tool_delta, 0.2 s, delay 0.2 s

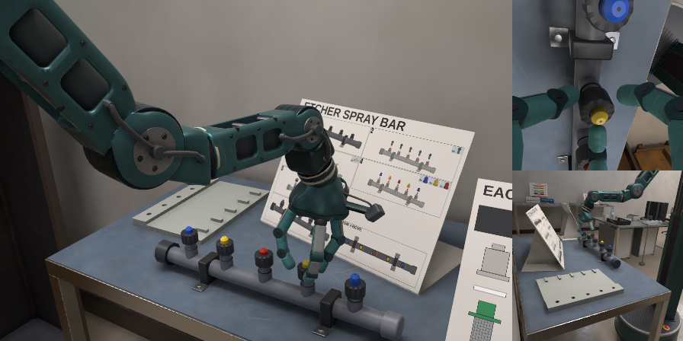R 56 463 729, -20 97 -13, -82 -24 -51, 41, tips 0 -29 153, 25 15 153, -25 14 152. Base. Camera 556, -2 37 93, 100 6 0

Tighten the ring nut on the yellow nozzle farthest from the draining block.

R501500500499482573474t500504500i492495500m508495501 B500500500
